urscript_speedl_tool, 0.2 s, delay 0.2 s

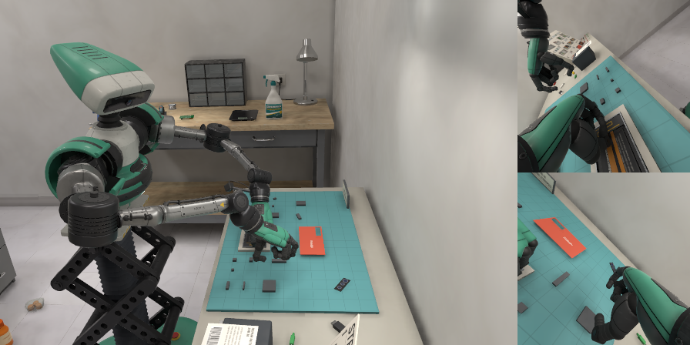R 18 669 924, 0 100 0, 99 0 12, 33, tips 15 14 109, 15 80 110, 6 44 74, -10 40 66, -22 39 59. L -39 736 1100, 0 100 -9, 4 9 100, 0, tips 17 -40 105, 20 -51 106, 6 -45 63, -10 -42 56, -22 -42 51. Base. Camera 752, -2 40 92, 100 4 0

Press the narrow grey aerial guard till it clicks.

speedl(in_tool([0.000, 0.000, 0.000, 0.00, 0.00, 0.00]), a=5) # right
rq_move(167) # right
set_thumb([0.000, 0.000, 0.000]) # right
set_index([0.000, 0.000, 0.000]) # right
set_middle([0.000, 0.000, 0.000]) # right
set_ring([0.000, 0.000, 0.000]) # right
set_little([0.000, 0.000, 0.000]) # right
speedl(in_tool([0.002, -0.001, -0.002, 0.00, 0.00, 0.00]), a=5) # left
rq_move(254) # left
set_thumb([0.000, 0.000, 0.000]) # left
set_index([0.000, 0.000, 0.000]) # left
set_middle([0.000, 0.000, 0.000]) # left
set_ring([0.000, 0.000, 0.000]) # left
set_little([0.000, 0.000, 0.000]) # left
set_base([0.000, 0.000, 0.00])
